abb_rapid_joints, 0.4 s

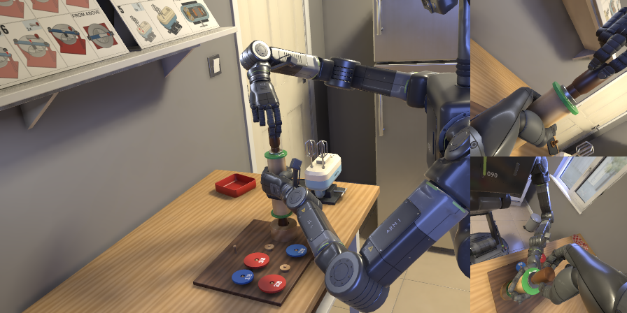R joints 98 35 -75 74 125 -94 -62, 471 -131 347, 0 0 -100, -35 94 0, 30, tips 15 24 124, 24 69 125, 6 69 125, -10 40 65, -22 39 59. L joints 44 17 -67 96 -7 -13 142, 469 -167 217, -5 -100 0, -100 5 0, 5, tips 15 -31 122, 21 -57 123, 5 -45 119, -12 -52 120, -28 -81 110. Torso joints 340. Base. Camera 196 1092 751, 29 -89 -35, -96 -26 -12
T_ROB_R: MoveAbsJ [97.6,34.6,-74.7,74.4,125.0,-94.4,-62.2], vmax, fine, tool0;
T_ROB_R: g_MoveTo 29.5;
T_ROB_R: Set_thumb [15.3,24.3,123.9];
T_ROB_R: Set_index [23.8,68.8,125.3];
T_ROB_R: Set_middle [6.0,69.0,125.2];
T_ROB_R: Set_ring [-9.8,40.3,65.1];
T_ROB_R: Set_little [-21.8,39.0,58.8];
T_ROB_L: MoveAbsJ [44.0,17.3,-67.0,96.0,-7.1,-13.1,142.4], vmax, fine, tool0;
T_ROB_L: g_MoveTo 5.4;
T_ROB_L: Set_thumb [14.9,-30.8,122.2];
T_ROB_L: Set_index [21.0,-57.1,123.3];
T_ROB_L: Set_middle [4.6,-45.3,119.4];
T_ROB_L: Set_ring [-12.1,-51.8,119.8];
T_ROB_L: Set_little [-27.7,-81.2,109.5];
Set_torso [339.8];
Set_base [0.0,0.0,0.0];

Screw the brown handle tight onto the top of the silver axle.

T_ROB_R: MoveAbsJ [97.6,35.0,-74.7,75.2,124.7,-93.4,-60.7], vmax, fine, tool0;
T_ROB_R: g_MoveTo 23.7;
T_ROB_R: Set_thumb [15.3,28.3,123.9];
T_ROB_R: Set_index [23.9,64.7,125.3];
T_ROB_R: Set_middle [6.0,64.0,125.2];
T_ROB_R: Set_ring [-9.8,40.4,65.6];
T_ROB_R: Set_little [-20.8,39.0,59.8];
T_ROB_L: MoveAbsJ [43.9,17.4,-67.1,95.8,-7.1,-13.0,142.3], vmax, fine, tool0;
T_ROB_L: g_MoveTo 0.0;
T_ROB_L: Set_thumb [15.1,-54.7,114.2];
T_ROB_L: Set_index [20.3,-46.5,120.3];
T_ROB_L: Set_middle [4.8,-42.9,117.7];
T_ROB_L: Set_ring [-11.7,-47.2,118.1];
T_ROB_L: Set_little [-27.5,-81.2,109.5];
Set_base [-0.1,-0.1,0.0];
